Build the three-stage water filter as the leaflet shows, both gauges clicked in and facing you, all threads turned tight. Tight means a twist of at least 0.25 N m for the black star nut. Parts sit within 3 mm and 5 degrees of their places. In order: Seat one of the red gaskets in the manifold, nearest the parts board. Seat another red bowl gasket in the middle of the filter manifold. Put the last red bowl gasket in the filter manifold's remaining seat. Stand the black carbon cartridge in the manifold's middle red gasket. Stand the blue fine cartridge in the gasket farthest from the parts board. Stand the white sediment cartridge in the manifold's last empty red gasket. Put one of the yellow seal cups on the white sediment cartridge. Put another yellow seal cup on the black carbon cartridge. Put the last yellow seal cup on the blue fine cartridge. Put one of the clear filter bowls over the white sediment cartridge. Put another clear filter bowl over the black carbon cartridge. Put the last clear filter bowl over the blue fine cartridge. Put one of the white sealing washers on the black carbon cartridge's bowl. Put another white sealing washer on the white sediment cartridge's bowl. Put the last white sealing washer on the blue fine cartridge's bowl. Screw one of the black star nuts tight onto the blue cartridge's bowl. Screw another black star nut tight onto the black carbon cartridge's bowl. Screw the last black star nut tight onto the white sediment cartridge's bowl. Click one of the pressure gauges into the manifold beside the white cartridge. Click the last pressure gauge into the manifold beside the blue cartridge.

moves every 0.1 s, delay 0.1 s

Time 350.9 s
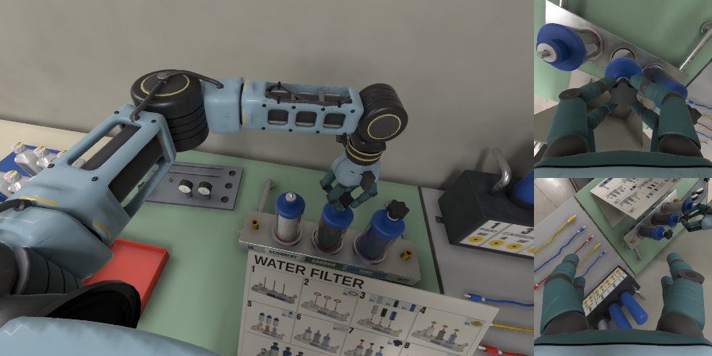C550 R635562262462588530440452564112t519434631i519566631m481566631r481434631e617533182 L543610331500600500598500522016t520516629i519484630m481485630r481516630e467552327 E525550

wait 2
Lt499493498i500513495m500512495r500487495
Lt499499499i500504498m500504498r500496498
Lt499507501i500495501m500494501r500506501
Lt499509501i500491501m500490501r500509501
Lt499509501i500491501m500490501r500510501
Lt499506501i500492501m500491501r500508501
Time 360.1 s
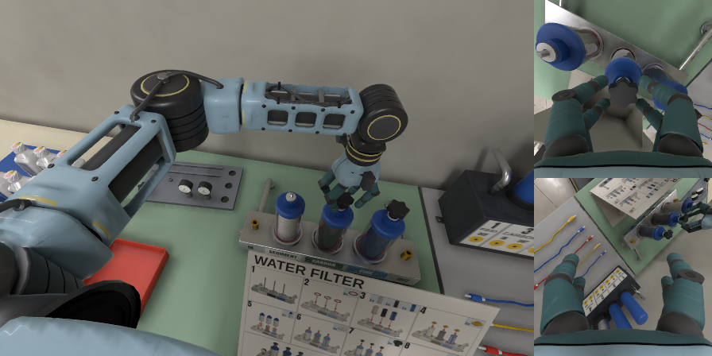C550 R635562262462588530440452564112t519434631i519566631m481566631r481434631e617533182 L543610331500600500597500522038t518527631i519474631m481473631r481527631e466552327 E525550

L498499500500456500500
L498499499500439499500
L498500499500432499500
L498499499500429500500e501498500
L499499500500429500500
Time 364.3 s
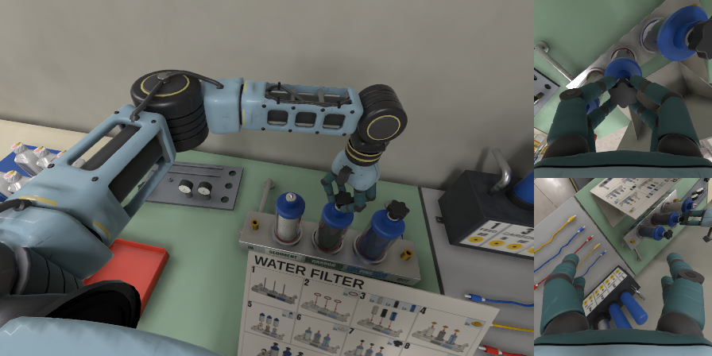C550 R635562262462588530440452564112t519434631i519566631m481566631r481434631e617533182 L543610331500600500563500423017t520516630i519483630m481484631r481516630e467552327 E525550

L499499499500569500500
L499499499500571500500
L499499499500572500500
L499499499500572500500e501498500
L498499499500572500500
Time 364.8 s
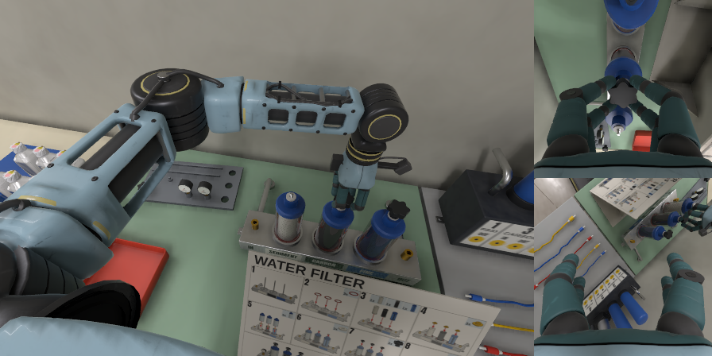C550 R635561262462588530440452564112t519434631i519566631m481566631r481434631e617533181 L543610331500600500477500403017t520516630i519483630m481484631r481516630e467551327 E525550

L498499499500572500500
L498499499500571500500
L498499499500572500500e501499500
L498499499500572500500
L498499499500572500500
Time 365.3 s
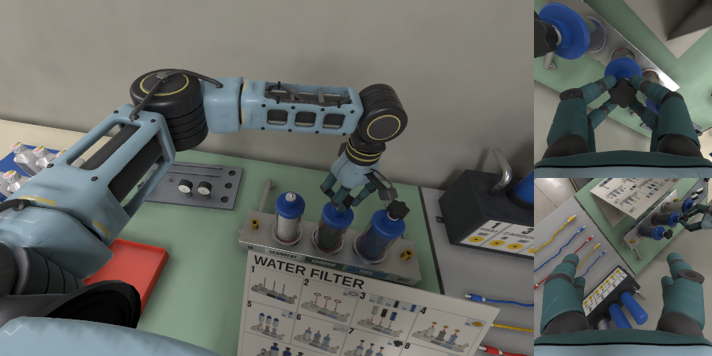C550 R635561262462588530440452564112t519434631i519566631m481566631r481434631e617533181 L543610331500600500410500457017t520516630i519483630m481484631r481516630e466551327 E525550

L498499499500572500500
L498499499500572500500e502498500
L498499499500572500500
L498498499500572500500
L498498499500572500500
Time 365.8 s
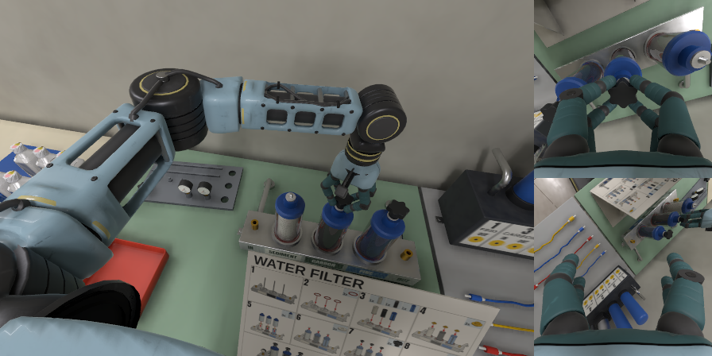C550 R635562262462588530440452564112t519434631i519566631m481566631r481434631e617533181 L543610331500600500416500554017t520516630i519483630m481484631r481516630e466551327 E525550

L498498499500572500500
L498498499501571500500e502497500
L498498499501571500500
L498498499501572500500
L498498499500572500500
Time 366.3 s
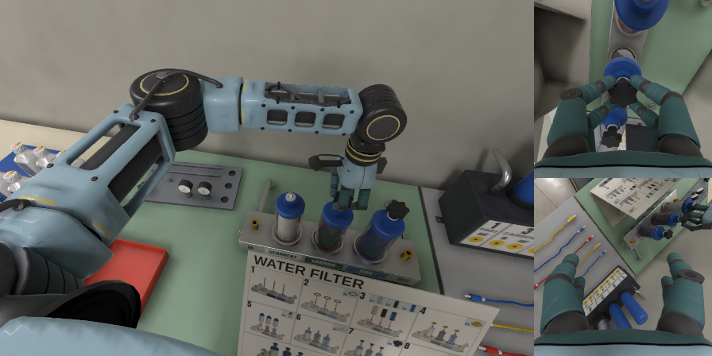C550 R635562262462588530440452564112t519434631i519566631m481566631r481434631e617533181 L543610331500600500510500599017t520516630i519483630m481484631r481516630e466551327 E525550

L498498499500572500500e502498500
L498498500500572500500
L498498500501568500500
L498498500501550500500
hold
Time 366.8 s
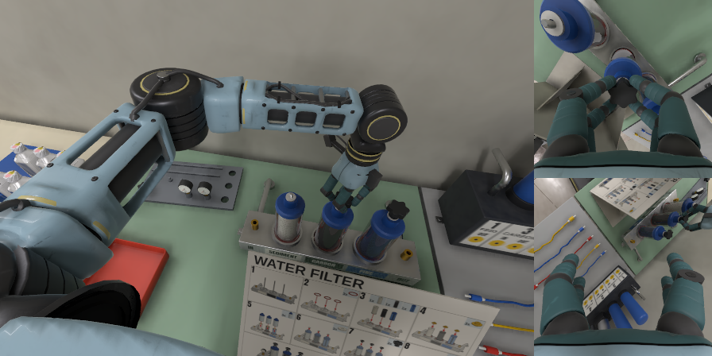C550 R635562262462588530440452564112t519434631i519566631m481566631r481434631e617533181 L543610331500600500585500553017t520516630i519483630m481484631r481516630e466551327 E525550

L498498500500511500500
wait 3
Lt499491497i500515494m500516493r500486494
Lt499499499i500506498m500506497r500495498
Lt499507500i500495500m500495499r500506500
Lt499509501i500491501m500491500r500509501
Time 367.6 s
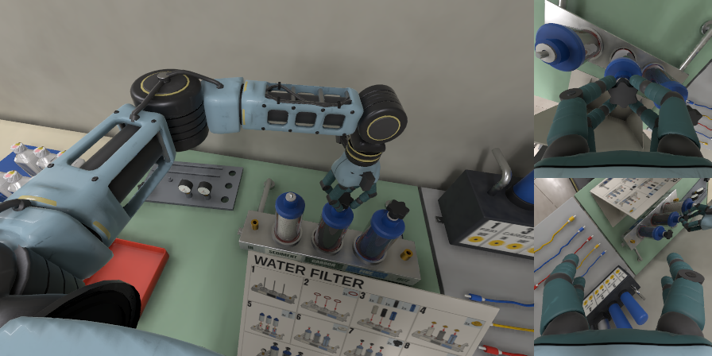C550 R635562262462588530440452564112t519434631i519566631m481566631r481434631e617533182 L543610331500600500598500522017t520516630i519483630m481484631r481516630e466552327 E525550

Lt499509501i500491501m500490501r500510501
Lt499506501i500492501m500491501r500508501
Lt500502500i500497500m500496500r500503500
Lt500499500m500499500
L499500499500488500500i500501500m500501500r500499500
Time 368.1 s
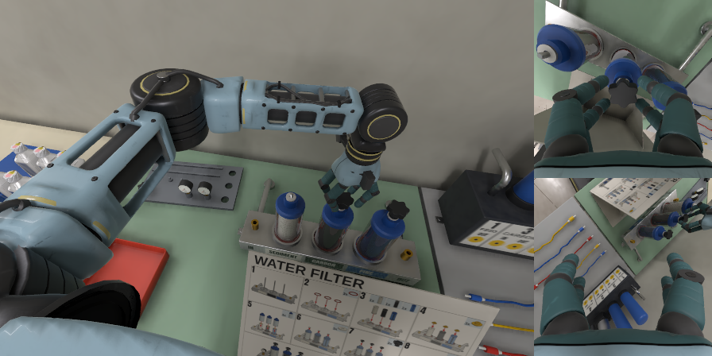C550 R635562262462588530440452564112t519434631i519566631m481566631r481434631e617533182 L543610332500600500598500522037t518527631i519473631m481473631r481527631e467551327 E525550

L499500499500467500500t500499500
L498500499500446499500m500501500e501498500
L498499499500434499500
L498499499500430499500
L498499499500429500500
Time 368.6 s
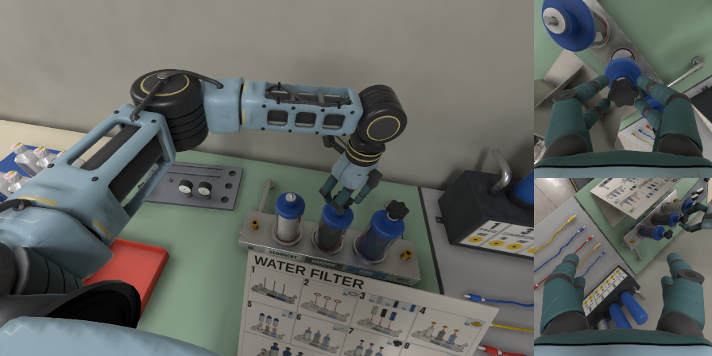C550 R635562262462588530440452564112t519434631i519566631m481566631r481434631e617533182 L543610331500600500583500556035t519526631i519474631m481474631r481526631e466551327 E525550

L499500499500429500500e503499500
L499500499500428500500
L499500499500428500500
L499499500500428500500
L498499500500428500500e501499500
